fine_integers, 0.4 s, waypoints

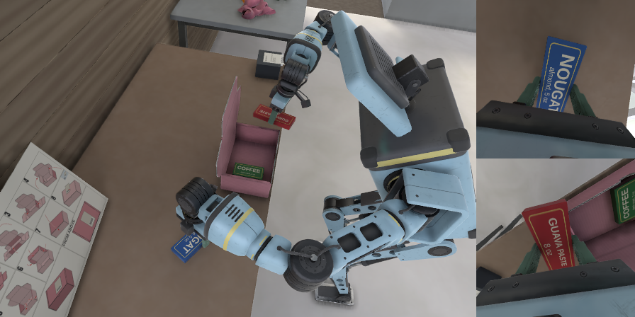R 468 -146 908, 16 -4 -99, 30 95 1, 59. L 627 356 847, -1 1 -100, -86 50 1, 57. Base. Camera 478 802 1762, 8 -64 -77, -98 -19 6
46822,-14580,90760,4511,29421,-192,5926,62682,35556,84656,15654,-27221,-124,5704,0,0,0

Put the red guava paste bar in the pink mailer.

51580,-3473,89089,10,29378,115,5760,62666,35564,84706,15656,-27214,-115,5554,19,-13,1
